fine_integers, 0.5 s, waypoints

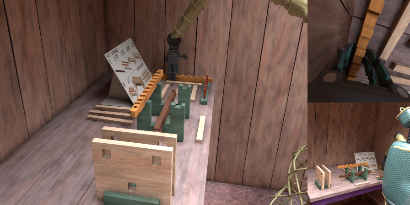R 618 -839 28, 1 1 -100, 27 96 1, 45. Base. Camera 807 926 621, -4 -92 -40, -100 4 0
61774,-83859,2759,4324,31053,126,4480,0,0,0

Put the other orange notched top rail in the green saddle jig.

61841,-83630,3054,4331,31059,-22,4479,-5,3,-3
